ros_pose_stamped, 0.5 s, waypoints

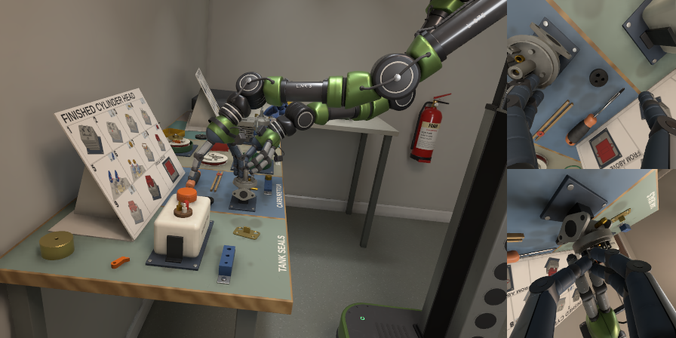R 658 114 98, 34 80 -49, -78 53 33, 0, tips 0 -8 145, 12 7 147, -12 6 146. L 739 174 92, 7 6 -100, 77 63 9, 126, tips 0 72 145, 12 -73 146, -12 -70 147. Base. Camera 607 1033 426, 4 -94 -34, -99 -7 9
right_pose: {position: {x: 0.6577, y: 0.1140, z: 0.0975}, orientation: {x: -0.329, y: 0.798, z: 0.354, w: 0.361}}
right_gripper: {position: 0.0000}
right_thumb: {thumb_x: 0.0000, thumb_y: -0.0081, thumb_z: 0.1452}
right_index: {index_x: 0.0115, index_y: 0.0074, index_z: 0.1469}
right_middle: {middle_x: -0.0115, middle_y: 0.0056, middle_z: 0.1463}
left_pose: {position: {x: 0.7389, y: 0.1739, z: 0.0918}, orientation: {x: 0.428, y: 0.903, z: 0.042, w: 0.020}}
left_gripper: {position: 0.1261}
left_thumb: {thumb_x: 0.0000, thumb_y: 0.0717, thumb_z: 0.1454}
left_index: {index_x: 0.0115, index_y: -0.0725, index_z: 0.1458}
left_middle: {middle_x: -0.0115, middle_y: -0.0705, middle_z: 0.1467}
base: {forward: 0.0000, left: 0.0000, turn_left: 0.000}

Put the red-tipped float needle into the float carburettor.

right_pose: {position: {x: 0.6573, y: 0.1139, z: 0.0971}, orientation: {x: -0.274, y: 0.809, z: 0.359, w: 0.376}}
right_thumb: {thumb_x: 0.0000, thumb_y: -0.0064, thumb_z: 0.1448}
right_index: {index_x: 0.0115, index_y: 0.0051, index_z: 0.1461}
right_middle: {middle_x: -0.0115, middle_y: 0.0037, middle_z: 0.1453}
left_pose: {position: {x: 0.7386, y: 0.1737, z: 0.0893}, orientation: {x: 0.427, y: 0.904, z: 0.019, w: 0.025}}
left_gripper: {position: 0.1256}
left_thumb: {thumb_x: 0.0000, thumb_y: 0.0713, thumb_z: 0.1454}
left_index: {index_x: 0.0115, index_y: -0.0735, index_z: 0.1458}
left_middle: {middle_x: -0.0115, middle_y: -0.0702, middle_z: 0.1470}
